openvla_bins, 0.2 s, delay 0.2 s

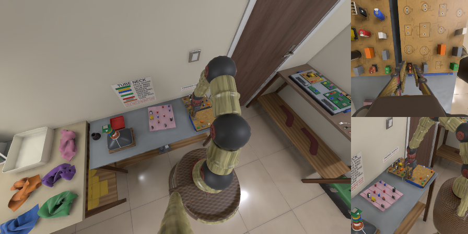R 166 -29 1100, 0 48 88, 32 83 -46, 21. Camera 1002, 0 -48 -88

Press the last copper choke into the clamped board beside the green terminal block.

128 126 124 128 128 128 40
